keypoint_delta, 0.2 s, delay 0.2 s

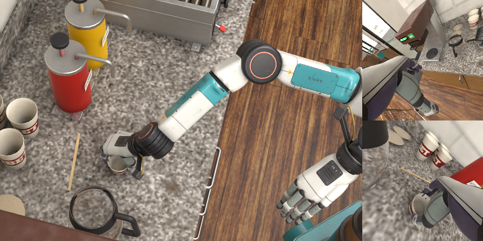R -85 1519 721, 0 100 0, -92 0 39, 51, tips 16 12 123, 21 77 123, 4 79 123, -12 72 120, -28 73 108. L 319 1125 473, 0 100 0, 86 0 52, 93, tips 15 10 122, 21 -103 119, 4 -105 123, -13 -106 119, -28 -102 98. Camera 1556, 5 87 49, 100 -6 0

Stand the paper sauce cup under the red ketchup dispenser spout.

R496478550485501504514501496t500511498i499490499m500496500r500498500l500501500 L500500500
